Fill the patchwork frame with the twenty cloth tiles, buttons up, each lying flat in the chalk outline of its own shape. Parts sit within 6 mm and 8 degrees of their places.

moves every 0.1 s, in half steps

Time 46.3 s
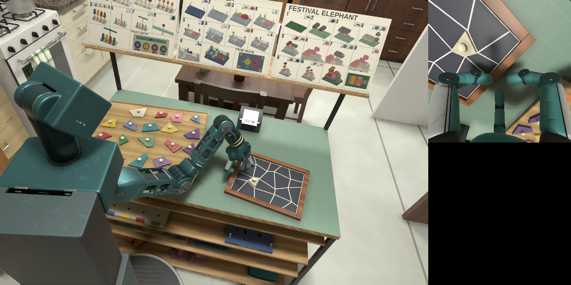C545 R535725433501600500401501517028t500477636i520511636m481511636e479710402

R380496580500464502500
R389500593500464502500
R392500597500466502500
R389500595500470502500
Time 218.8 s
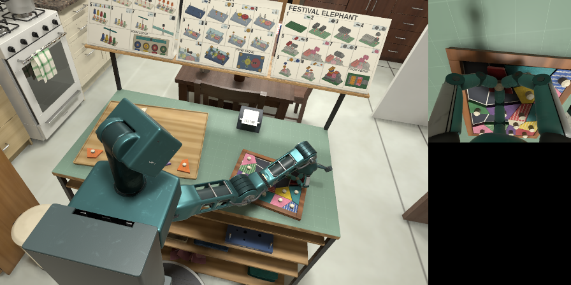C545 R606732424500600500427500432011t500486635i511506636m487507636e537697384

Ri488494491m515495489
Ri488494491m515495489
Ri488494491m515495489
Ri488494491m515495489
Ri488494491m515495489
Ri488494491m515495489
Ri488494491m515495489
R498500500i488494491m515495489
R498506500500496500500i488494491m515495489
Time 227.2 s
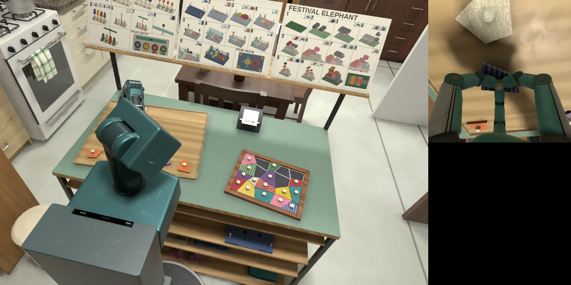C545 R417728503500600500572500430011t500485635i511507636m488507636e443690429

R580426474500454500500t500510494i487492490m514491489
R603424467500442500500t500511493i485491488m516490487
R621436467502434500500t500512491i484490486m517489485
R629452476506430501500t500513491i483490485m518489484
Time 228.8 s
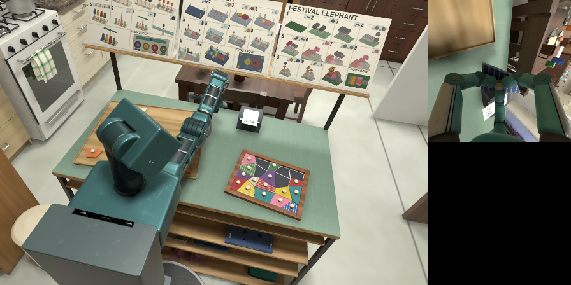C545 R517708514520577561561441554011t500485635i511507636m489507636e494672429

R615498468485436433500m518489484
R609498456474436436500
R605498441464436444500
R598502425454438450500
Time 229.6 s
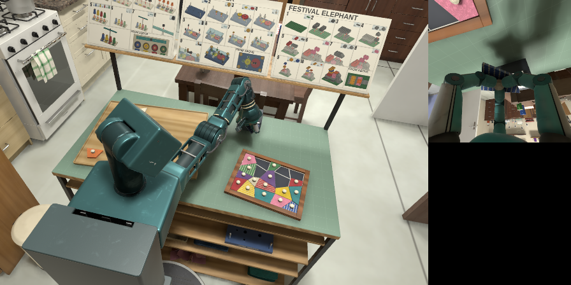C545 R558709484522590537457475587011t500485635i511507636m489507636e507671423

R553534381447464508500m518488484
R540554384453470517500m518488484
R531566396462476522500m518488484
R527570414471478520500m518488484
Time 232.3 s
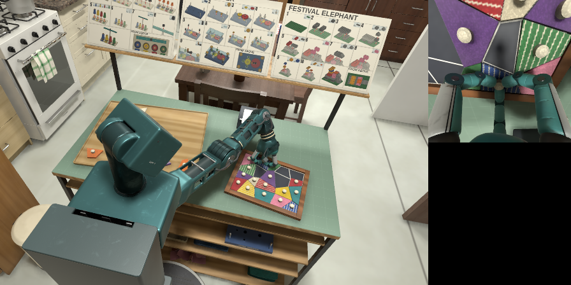C545 R573737451500600500430500571011t500485636i511507636m489507636e518685413

Rt500499500
Rt500498500i501501500m499501500
Rt500498500i502501500m498501500
Rt500496500i503502500m497502500
Ri503502500m497502500
Ri503502500m497502500
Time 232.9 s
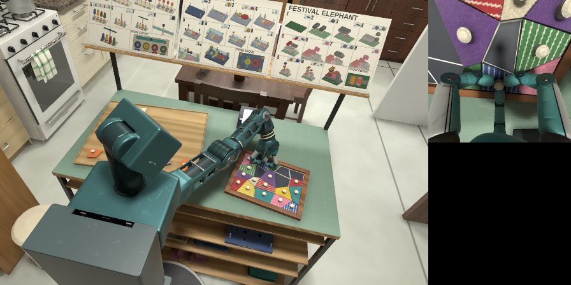C545 R573737451500600500430500571020t500480636i515509636m485509636e518685413

Rt500498499
R500498500t500498500m498501501
R500486500t500499500
R498472501t500498501i504502501m495503501
R487460503500504498500t500499501m497502500
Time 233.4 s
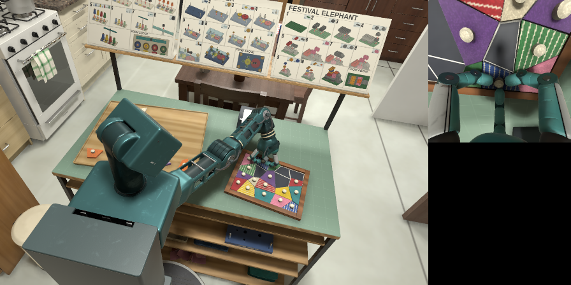C545 R573735451500600500430500571024t500478636i517510636m483510636e518684413

R475452508503508495500
R469440534513506480500
R470430563523502466500
R460428587531502458500
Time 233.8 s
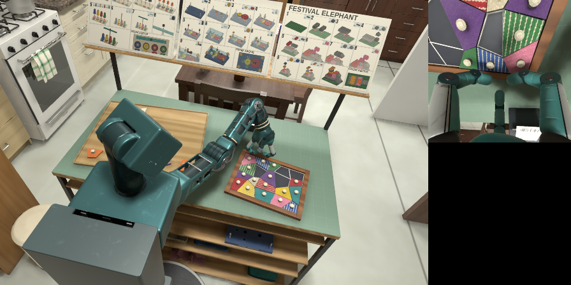C545 R568723458513599509433502574029t500477636i520512637m480511636e513690416

R448434603537506457500
R434456610542510471500
R424478611544512488500
R418492610547514503500
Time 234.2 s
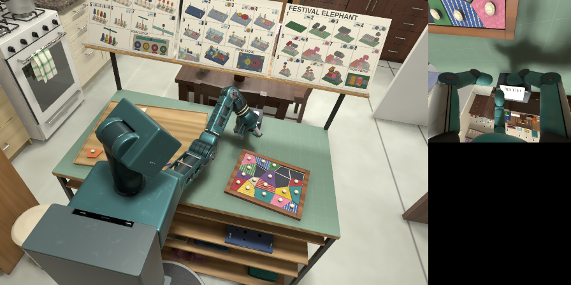C545 R556713480534588534438495578029t500477637i520512637m480511636e500693423

R413498606548516514500
R408502601550520524500
R400502597548522532500
R394502590546528540500
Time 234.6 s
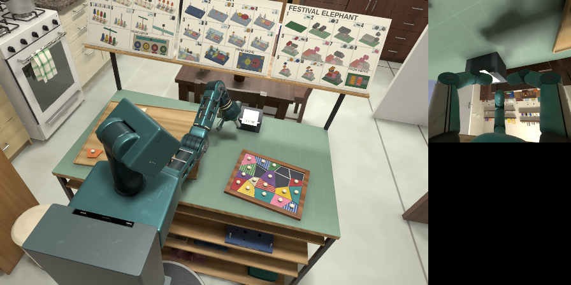C545 R537712502529577557452460578029t500477636i520512637m480511636e492690427

R388502580542532547500
R380502570538536554500
R374500560533538559500
R367500546526540564500
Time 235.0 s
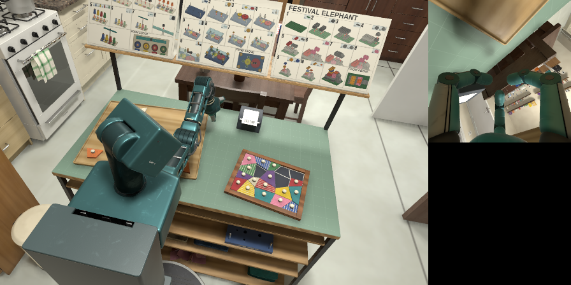C545 R516712516521568570486432571029t500477636i520512637m480511636e484686430

R364498533519542568500
R361498520510542570500
R360498507503540571500
R362496493496536567500
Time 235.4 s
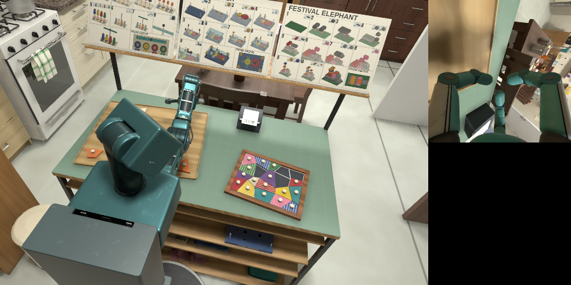C545 R484712523510569572546433558029t500477636i520512637m480511636e477687431

R363496481488530565500
R365494470481526561500
R368494460476524556500
R371492448473518551500
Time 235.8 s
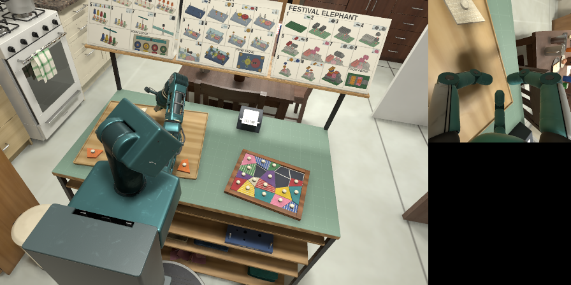C545 R459711518496577564577462551029t500477636i520512637m480511636e469691431

R374492441471514544500
R381492432468510540500
R382492424465508533500
R388496417465506526500
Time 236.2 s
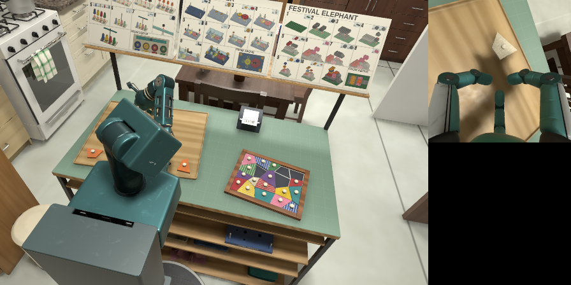C545 R433710505477585548588497547029t500477636i520512637m480511636e461697429

R391498414464506520500
R394502411466506512500
R395506407466506504500
R397514405468510496500
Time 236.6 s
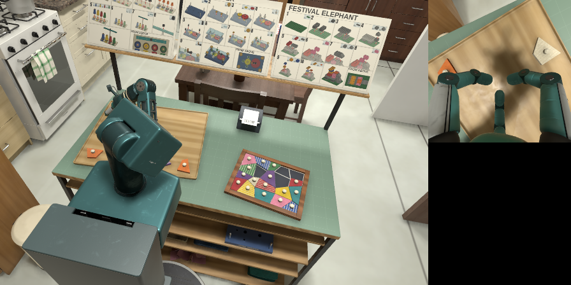C545 R407710484469592526590519539029t500477636i520512637m480511636e450703426

R401526406470514489500
R410546404472516479500
R424564407474518471500
R442570424477516468500
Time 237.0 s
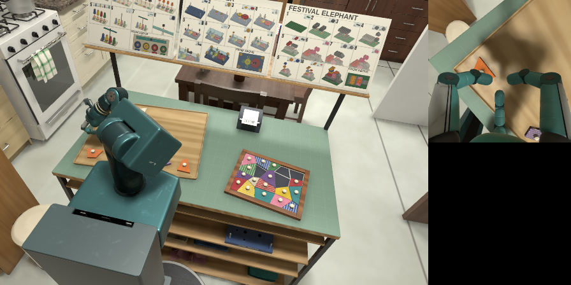C545 R391717466481598511595515527029t500477636i520512637m480511636e434709418

R458566445480514471500
R471554466488510481500
R479538485494508490500
R489520495
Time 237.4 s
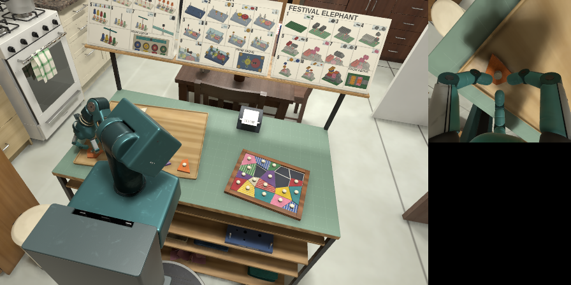C545 R382731455500600500599500517029t500477636i520512637m480511636e427712412

hold
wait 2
R500500500
hold
hold
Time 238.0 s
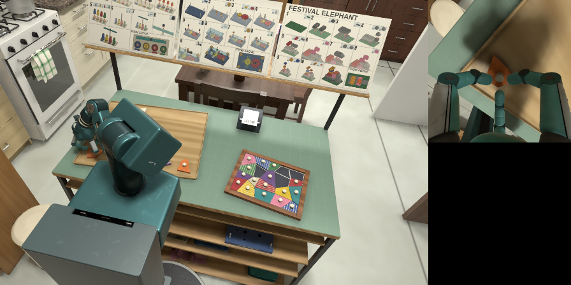C545 R382732455500600500599500516029t500477636i520512637m480511636e427712412

R500514502
R499528504
R499530504
R500520502t500504500i497499500m502499500
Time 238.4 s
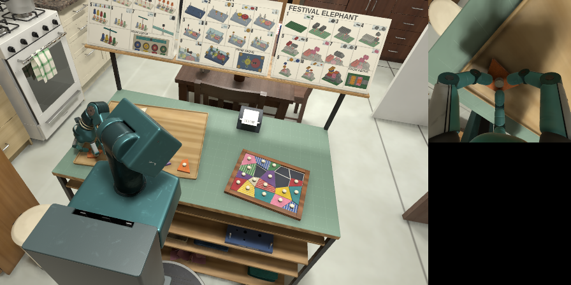C545 R382735456500600500599500516029t500477636i520512637m480511636e427714411

R500510500t500506500i495497500m504498500
R500504500
Rt500504500i495497500m504498500
Rt500503500i495497500m504498500
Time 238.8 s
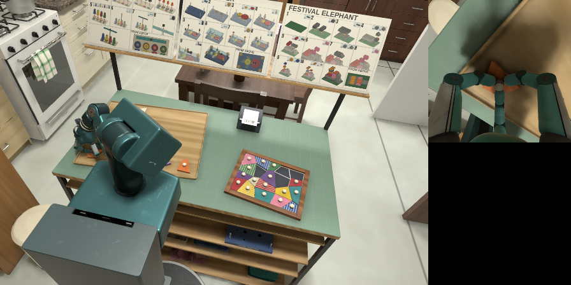C545 R382737456500600500599500516019t500483636i515509637m484509636e427715411

Rt500503500m504498500
Rt500504500i495497500m501500500
Rt500500499i499500499
Rt500505496i493496494m508495494
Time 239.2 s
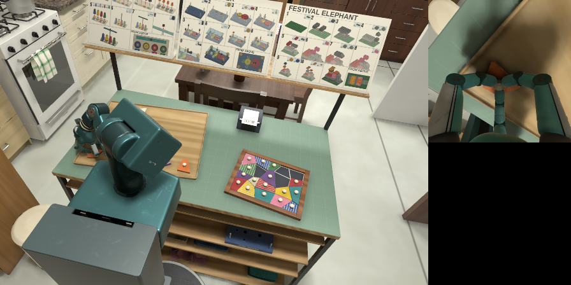C545 R382737456500600500599500516014t500485637i512507637m485509637e427715411

Rt500509493i488493489m514492489
R500496500t500510493i487492489m514492489
R500478500t500509494i488493491m513492491
R504458501501498502500
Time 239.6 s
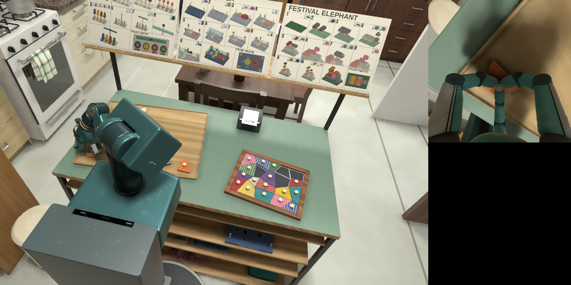C545 R382736456500600500599500516011t500486635i511506635m487508635e427714411

R520442511506492508500
R539432528510486517500
R553422554518482529500i487493490m514492490
R560416576524478537500
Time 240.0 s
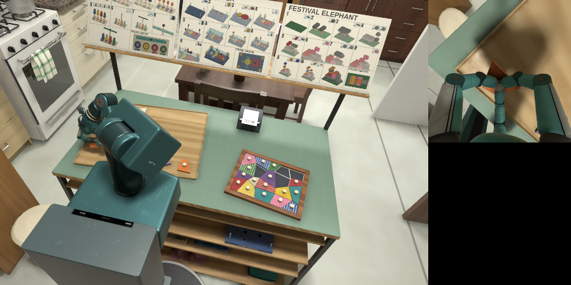C545 R387722462488599507596510525011t500486635i511506635m487508636e433710417

R571428591529478534500t500510493i485492489m515491488
R581448598529480524500t500508494i488493491m513492490
R590470598532484512500t500508495
R596482597534488504500
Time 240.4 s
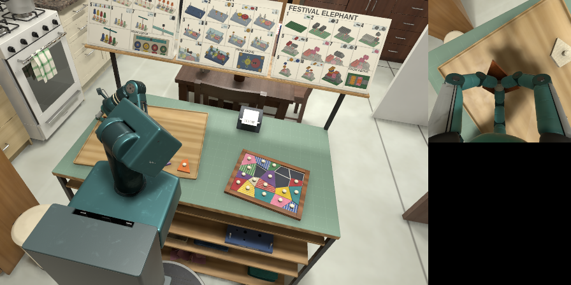C545 R403710482469592524589519542011t500486635i511506635m487508636e448703425

R598494596536492494500
R603500593536494486500
R604504589538492478500t500509494i487493490m514492490
R607506584538492472500t500510493i485492488m515491488
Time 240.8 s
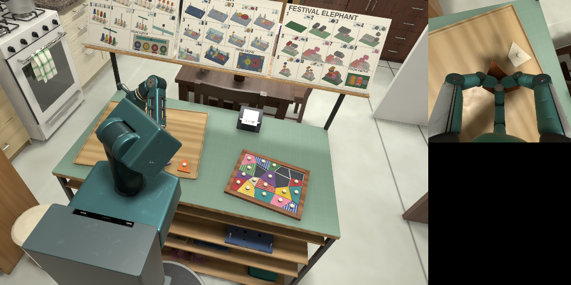C545 R424710501473585545587501550011t500486635i511506635m487508636e459697429

R613506577538488464500t500511492i484491486m517490486
R619506570537486457500t500512491i483490485m518489485
R623506561534482453500t500512492i483490486
R625506553529478447500
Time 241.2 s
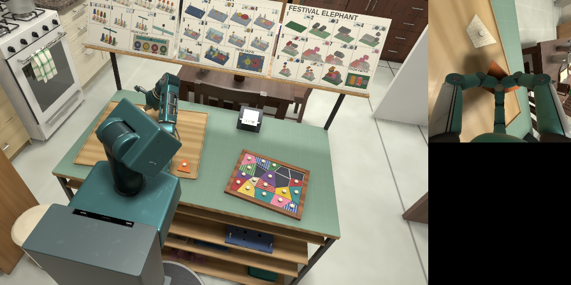C545 R449711517489576564576465554011t500486635i511506635m487508636e467692431

R630506542525472440500
R633504530520468435500
R636504516513462431500
R637504504505460429500
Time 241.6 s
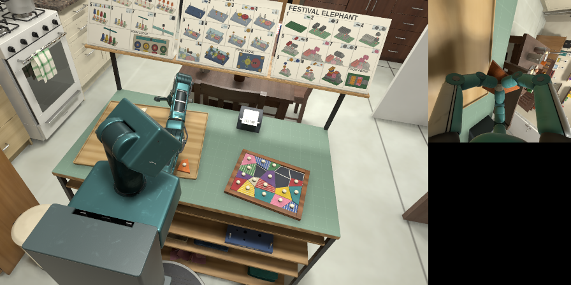C545 R476712524504567574539431561011t500486635i511506636m487508636e474687432

R639504488495458429500
R636502475486458431500
R633500462477458433500
R629500451472460438500
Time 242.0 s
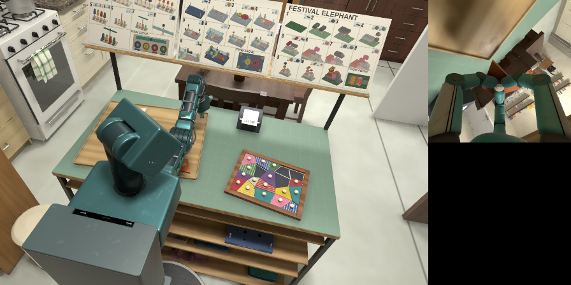C545 R505713519514569571484431570011t500486635i511506636m487508636e481686431

R624498439467464443500
R618498430462468446500
R610494420458472453500
R604494410456476459500
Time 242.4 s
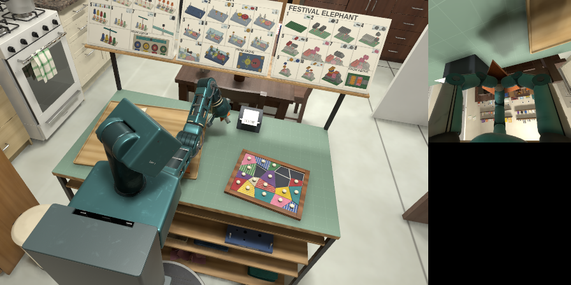C545 R530713505525579557446463575011t500486635i511506636m487508636e488689428

R596492402457480467500
R589494396455484473500
R584492391458486479500
R579496387458488486500
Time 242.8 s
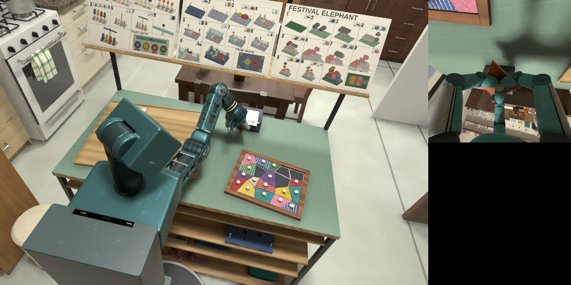C545 R549711483534587535431497573011t500486635i511506636m487508636e495695424

R574502382458488494500
R572508382460486505500
R571520383464482520500
R576530389467478533500
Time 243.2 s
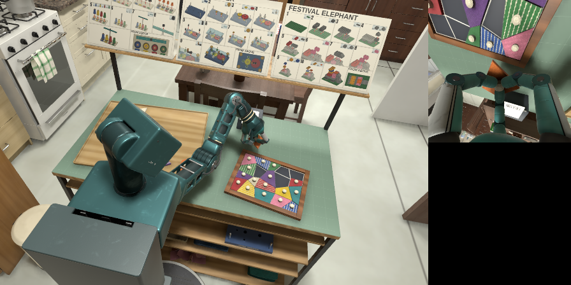C545 R564713459528595514424514563011t500486635i511506636m487508636e506700416

R585546403472470540500
R595554422478464540500t500510493i485492487m516490486
R600554450485460527500t500511493i484491486m517489486
R601548473493462513500t500512492i483491485m518489485
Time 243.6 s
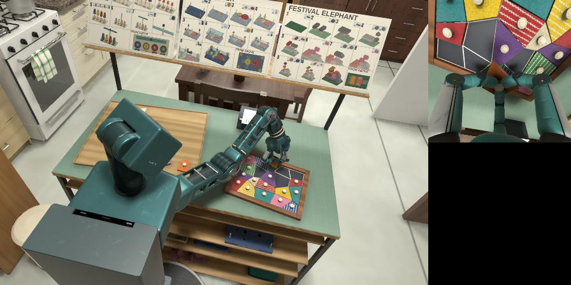C545 R579722442503600501411502545011t500486635i511506635m487508636e523693406

R585540490500468502500
R563530497502476499500
R534524502503486497500
R516520504
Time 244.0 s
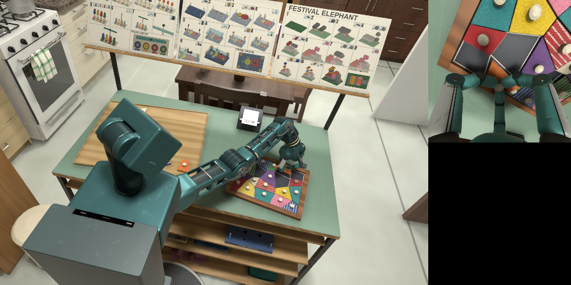C545 R595731439499600499403499525011t500486635i511506635m487508636e529685402

R503514505t500510493i484492487m516490486
Rt500507496i488494491m513492490
Rm513492490
Rm513492490
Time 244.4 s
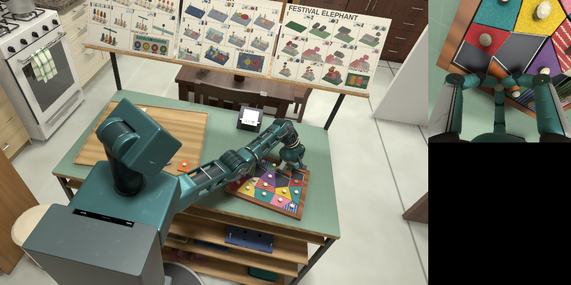C545 R596733440500600500403500524011t500486635i511506636m487508636e529686402

Rm513492490
hold
hold
R500506502500498500500
R500512502500496500500
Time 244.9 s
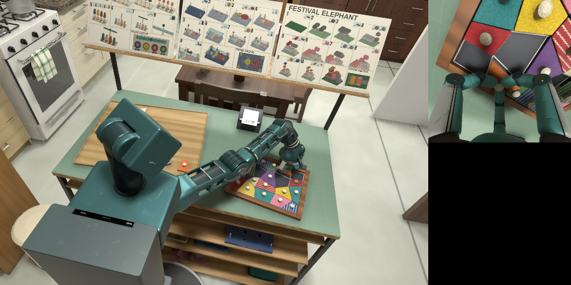C545 R596733440500600500403500523011t500486635i511506636m487508636e529686402

R498516500
R500516500
R500516500
R500512500t500506497i490495493m510493493
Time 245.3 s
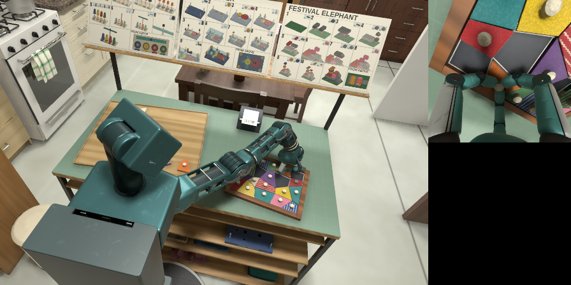C545 R596736440500600500403500522011t500486635i511506636m487508636e528688402

R500508500t500502499i496498498m504498498
Rt500499500i501500500m499500500
Rt500499500
Rt500498500i502501500m499501500
Rt500498500i502501500m498501500
Rt500496500i503502500m497502500
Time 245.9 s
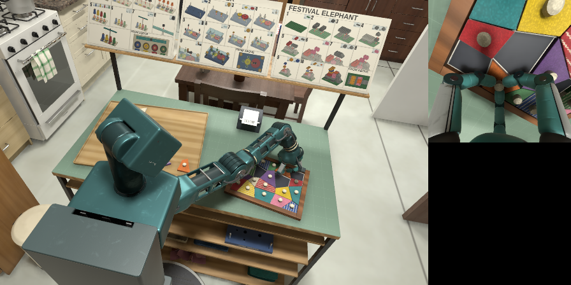C545 R596737440500600500403500523016t500484636i513507636m485509636e528688402

hold
Rt500497500i503502500m497502500
Rt500498500
R500498500
R500486500
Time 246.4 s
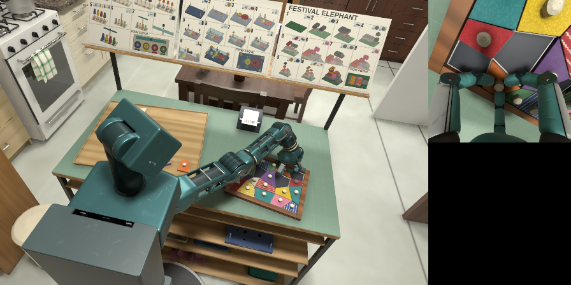C545 R596737440500600500403500523023t500480635i516509635m482511635e528688402

R498472501t500502501i500500501m501500501
R486464505500496500500t500503501i499499501m503498501
R469466511500490500500
R439470524500482500500t500502499i497498498m502499498
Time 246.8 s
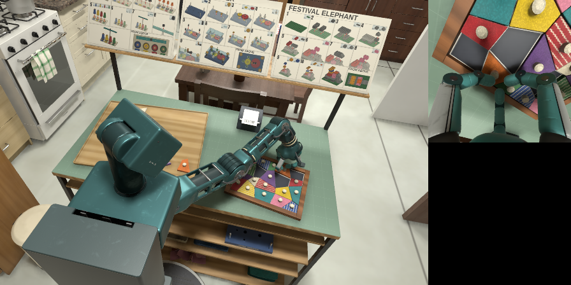C545 R592730441500600500402500518019t500483636i515509636m484509636e527690403

R409472536500474500500t500506497i492495495m507496495
R384476544500466502500t500501499i498499499m502499499
R373480548498462501500t500503498i496498498m505497498
R368488553498462501500t500497502i504502503m498501503
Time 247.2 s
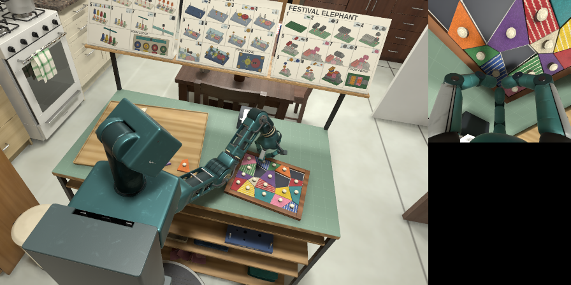C545 R572726449501600500400501498011t500485635i511506634m487507634e517703407

R368496554500462502500
R370500561500460502500
R375500567500460502500
R375500573500460502500
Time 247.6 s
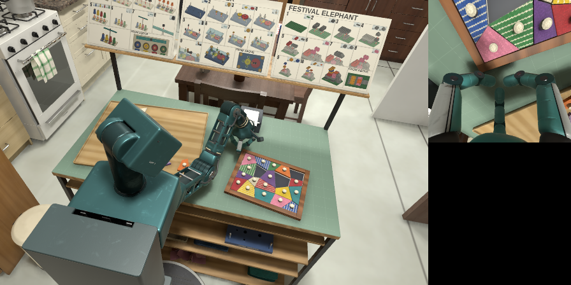C545 R542725463500600500406500467016t500483636i514508636m486508636e502710413

R377500573500462502500
R376500571500462500500
R375500565500462500500
R371500557500462502500
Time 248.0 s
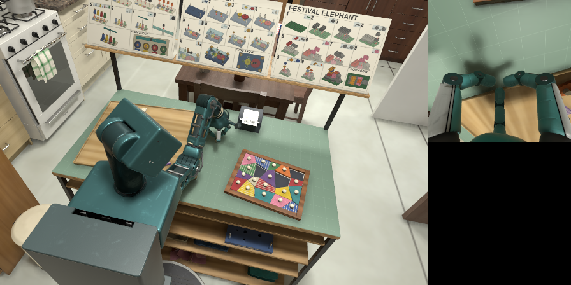C545 R516725477501600500418500443016t500483636i514508636m486508636e488711419

R368500551500464502500
R366500542502464500500
R364500537502462500500
R361498530500462502500
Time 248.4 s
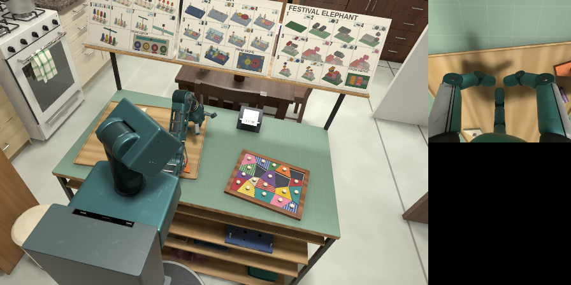C545 R488725486501600500436500423016t500483636i514508636m486508636e474711423

R362498526500462502500
R363500529500460500500
R364500533502460500500
R365500539501460502500
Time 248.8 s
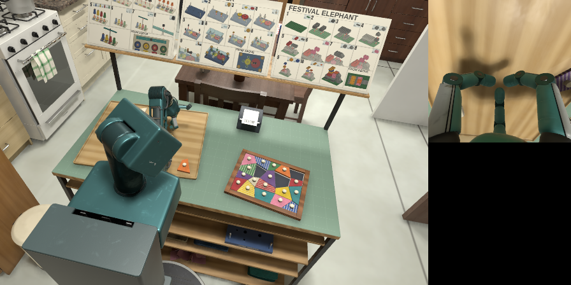C545 R460725492501600500460500408016t500483636i514508636m486508636e459709424

R367502546500462502500
R368508551500462500500
R370512551502462500500
R386516545501466502500
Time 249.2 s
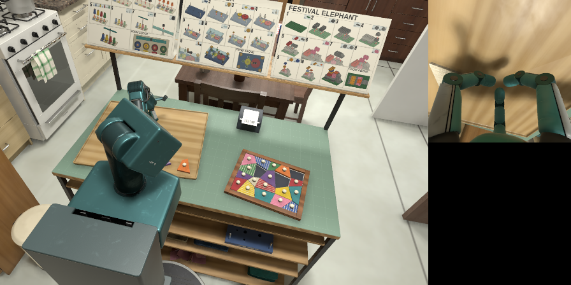C545 R433727502501600499486499401016t500483636i514508636m486508636e446699427

R407514535501472502500
R436512526501482502500
R459508517504488501500
R481504510
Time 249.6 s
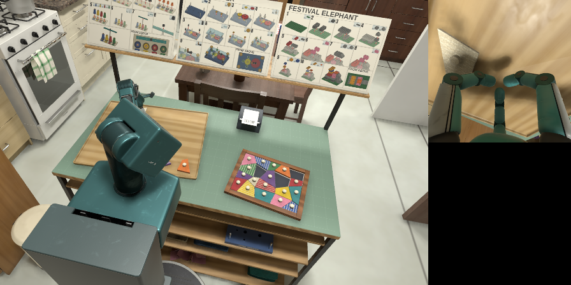C545 R420729507501600500499500400016t500483636i514508636m486508636e440688428

R495500505502498500500
hold
hold
hold
